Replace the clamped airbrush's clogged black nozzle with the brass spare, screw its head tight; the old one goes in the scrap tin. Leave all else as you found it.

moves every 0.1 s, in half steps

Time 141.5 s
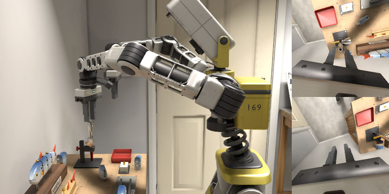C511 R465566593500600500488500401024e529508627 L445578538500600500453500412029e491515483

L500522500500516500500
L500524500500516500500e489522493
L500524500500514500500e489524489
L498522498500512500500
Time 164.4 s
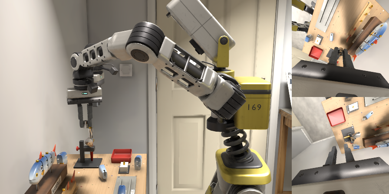C511 R450566552500600500488500401024e508508595 L449572498500600500404500471017e499502448

R467514413 L510500398500508500500e523524407
R479532440 L509502408500506500500e522532415
R488548471 L509502422e520530433
R495544495 L506502447498502500500e515524456
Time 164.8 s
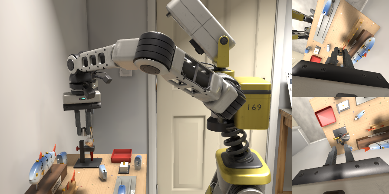C511 R445574538500600500488500401024e503514582 L451572476500600500403500476017e504507430

R500530500 L502500469500502500500e509516473
R500514500 L502500486e503510488
L500500496
hold
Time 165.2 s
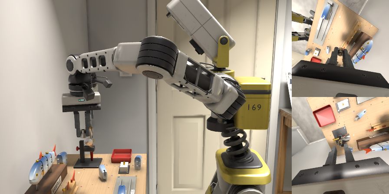C511 R445576538500600500488500401024e502516582 L451572474500600500403500477017e505510426

hold
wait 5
R500508500
R500516502
R500526502
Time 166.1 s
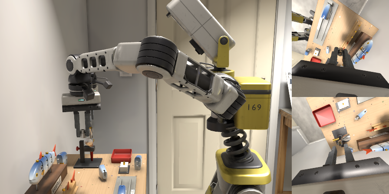C511 R445578538500600500488500401024e502516582 L451572474500600500403500477017e505510426

R500528502
R500526500
R500518500
R500510500
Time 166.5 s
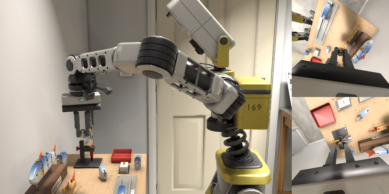C511 R445583539500600500488500401024e501519583 L451572474500600500403500477017e505510426

R500504500
hold
R500500500500500500476
hold
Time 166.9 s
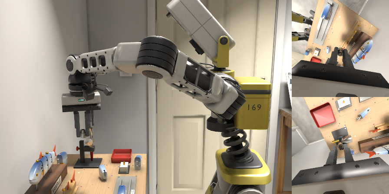C511 R445584539500600500488500401008e501519583 L451572474500600500403500477017e505510426

hold
hold
R500498500e504492498
R500490500
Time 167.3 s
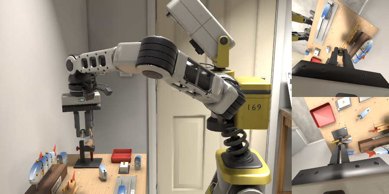C511 R445584539500600500488500401007e501518583 L451572474500600500403500477017e505510426

R502480502
R517474506
R536474514
R563486524
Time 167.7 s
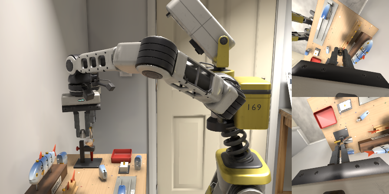C511 R449579540500600500488500401007e503514586 L451572474500600500403500477017e505510426

R585502534
R589522535e535468568
R580540530e529482555
R559560521e512502535
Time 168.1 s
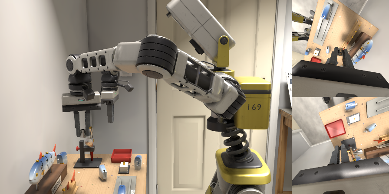C511 R467583547499600500488500401007e510507601 L451572474500600500403500477017e505510426

R538576515e498516518
R523584509
R515584506
R510580503
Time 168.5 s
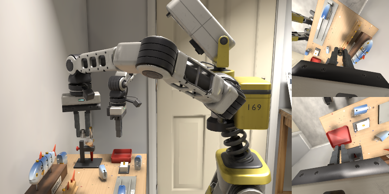C511 R473600549500600500488500401007e508512603 L451572474500600500403500477017e505510426

R510572503
R508552503e487536506
R504532501e491530509
R500516502
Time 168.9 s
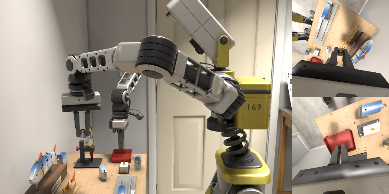C511 R475612550500600500488500401007e505520603 L451572474500600500403500477017e505510426

hold
R500500500
hold
hold
R500506500
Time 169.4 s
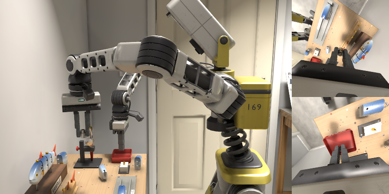C511 R474613550500600500488500401007e505520603 L451572474500600500403500477017e505510426

R500514500
R500524500
R500530500
R500528500
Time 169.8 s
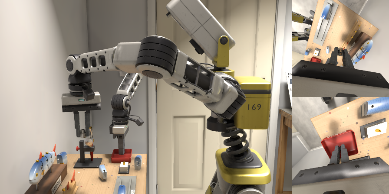C511 R475618550500600500488500401007e504523602 L451572474500600500403500477017e505510426

R500518500500500500517e496518502
R500508500e499514506
hold
hold
hold
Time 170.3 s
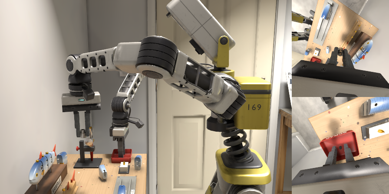C511 R474620550500600500488500401024e503526603 L451572474500600500403500477017e505510426

R500492500
R500480498
R501460494
R502446486
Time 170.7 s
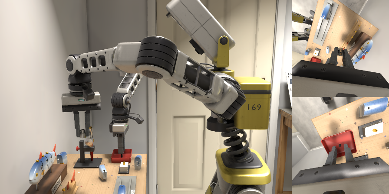C511 R475614549500600500488500401024e504523603 L451572474500600500403500477017e505510426

R505450459
R510464430
R511480412 L500500498
R513492408e483496426
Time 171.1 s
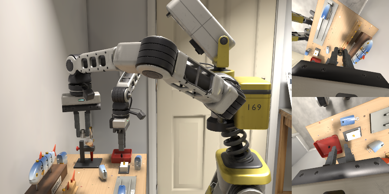C511 R477607534500600500488500401024e503520595 L451572474500600500403500477017e505510426

R512502418e487500431
R510506434
R505514461
R502518486
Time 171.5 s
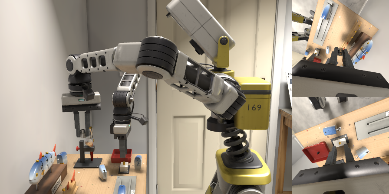C511 R478609522500600500488501401024e500521583 L451572473500600500403500477017e505510426

hold
R500504500
hold
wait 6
R500508502
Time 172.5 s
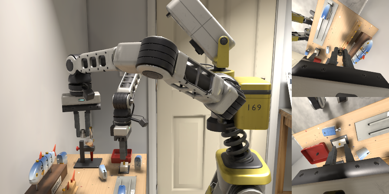C511 R478610522500600500488500401024e500522582 L451572474500600500403500477017e505510426

R500516504
R500524504
R500528504
R500526502
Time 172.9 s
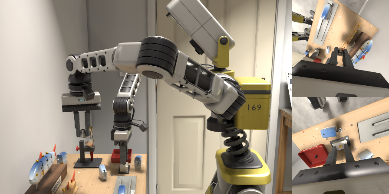C511 R478615523500600500488500401024e499525582 L451572474500600500403500477017e505510426

R500518500
R500510500
hold
hold
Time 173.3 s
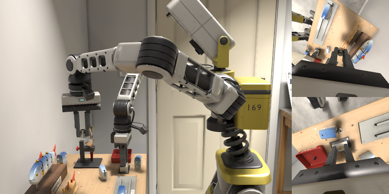C511 R478617523500600500488500401024e499526582 L451572474500600500403500477017e505510426

R500500500500500500476
hold
hold
hold
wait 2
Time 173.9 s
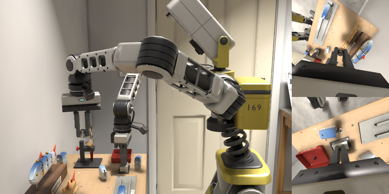C511 R478617523500600500488500401007e499526582 L451572474500600500403500477017e505510426

R500490500
R500478500
R496458500
R492442503
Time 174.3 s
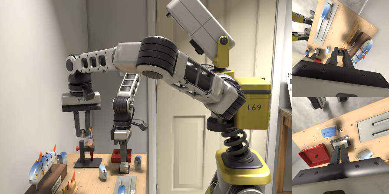C511 R478612523500600500488500401007e500524583 L451572474500600500403500477017e505510426

R491420505e516454516
R489406505
R485398506
R479400511500500500500
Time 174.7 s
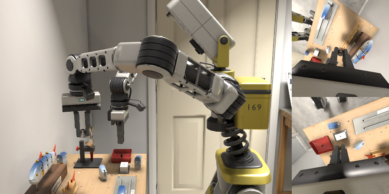C511 R476593524500600500488500401007e503514586 L451572473500600500403500477017e505510426

R462410519
R443426527
R424454536
R413478543e491514491
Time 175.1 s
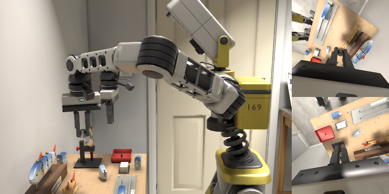C511 R466578528500600500488500401007e505512588 L451572474500600500403500477017e505510426

R409494543
R414502539
R439518530
R466528516
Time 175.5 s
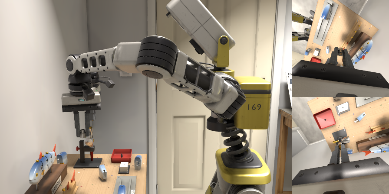C511 R447577538501600500488500401007e501518585 L451572473500600500403500477017e505510426

R487528508
R496520502
R500510500
R500504498
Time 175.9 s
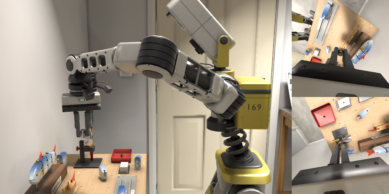C511 R445582539500600500488500401007e501520584 L451572474500600500403500477017e505510426

hold
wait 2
R500502500
R502506500
R502508500
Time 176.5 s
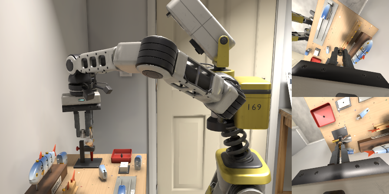C511 R445582539500600500488500401007e500521584 L451572474500600500403500477017e505510426

R500508500
R500510500
R500510500
R500504500
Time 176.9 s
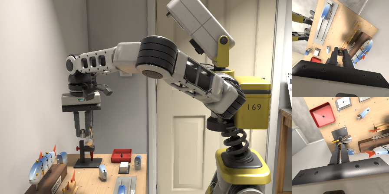C511 R445584538500600500488500401007e500521585 L451572474500600500403500477017e505510426

hold
hold
R500502500
R500500500500500500515
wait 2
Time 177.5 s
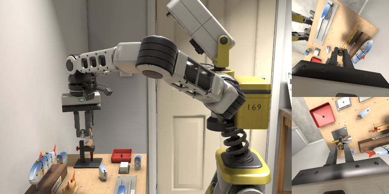C511 R445584538500600500488500401022e500521585 L451572474500600500403500477017e505510426

hold
R500496502 L500500502
R500486502 L499500512
R500472502 L497500529
R503450506 L494500553498498500500
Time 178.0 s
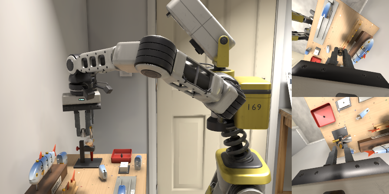C511 R445581539500600500488500401022e501520585 L451572476500600500403500477017e504509428

R506436519 L493500577500496500500
R519450554e522464548 L492498598500496500500
R531474587e532468583 L491498608500496500500
R537486604e538476598 L490500612500496500500
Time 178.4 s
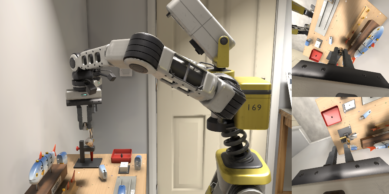C511 R448571547499600500488500401022e505513595 L449572493500600500403500474017e497508443

R537488606e542484596 L489500610500496502500
R537490604e547490589 L491500610502496502500
R539490604 L491500610502496500500
R539490604 L490500612500496500500
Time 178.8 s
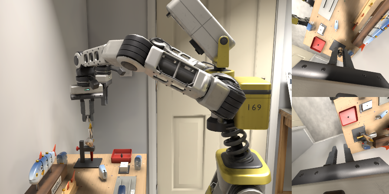C511 R457568572499600500488500401022e516511615 L447572520501600500404500471017e492509464

R537490604 L489502606500496502500
R534490597 L494522581500496502500
R528490581e546504547 L496540551
R521494558e534500530 L495542523
